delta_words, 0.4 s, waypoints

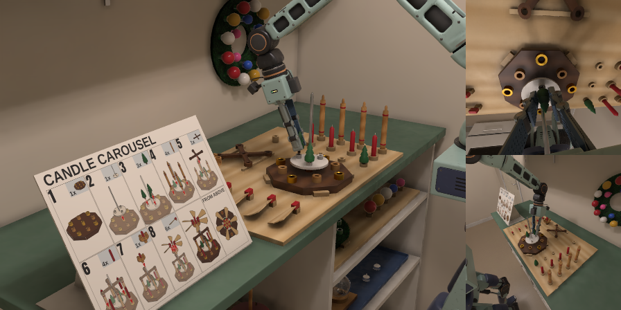R 170 538 1550, 33 94 -11, 34 -1 94, 24. Base. Camera 649, 0 35 94, 100 0 0

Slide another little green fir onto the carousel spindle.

R right 0 close 24 B500500500
